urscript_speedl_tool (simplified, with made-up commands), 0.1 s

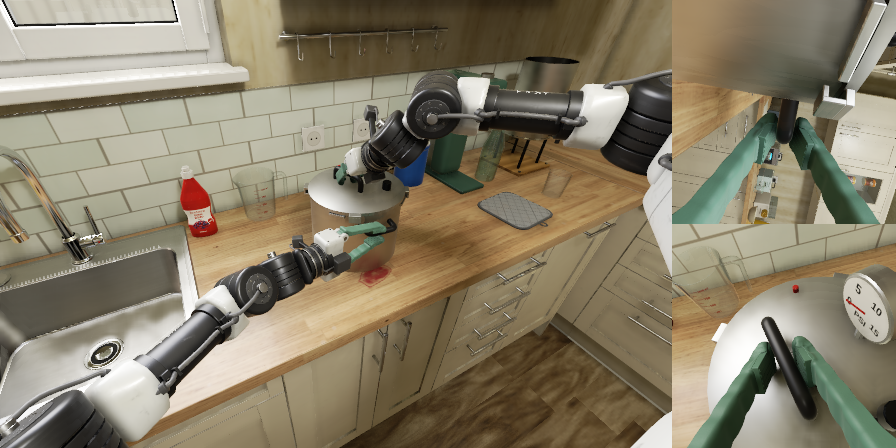R 28 353 687, -32 64 70, 92 2 40, 17. L 93 430 558, 78 7 62, 6 -100 4, 13. Camera 590, 0 59 81, 100 0 0

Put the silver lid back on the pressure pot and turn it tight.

right: speedl(in_tool([0.010, -0.007, 0.013, -0.44, 0.01, 0.41]), a=5)
right: rq_move(255)
left: speedl(in_tool([0.000, 0.000, 0.000, 0.00, 0.00, 0.00]), a=5)
left: rq_move(255)
